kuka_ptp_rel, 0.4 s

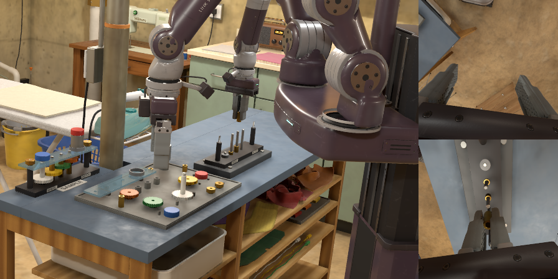R joints 79 41 25 90 1 25 42, 137 -584 157, 0 2 -100, 85 -53 -1, 13. L joints 1 28 12 106 0 34 -1, 444 192 275, 0 0 -100, 0 100 0, 94. Torso joints 890. Base. Camera 551 1513 712, -15 -95 -29, -99 13 8

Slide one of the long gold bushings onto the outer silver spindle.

R: PTP_REL {A1 3.00, A2 4.84, A3 -1.33, A4 -5.23, A5 0.24, A6 1.62, A7 1.44}
R: GRIP(0.0)
L: PTP_REL {A1 0.13, A2 0.01, A3 0.01, A4 0.01, A5 0.06, A6 -0.03, A7 -0.18}
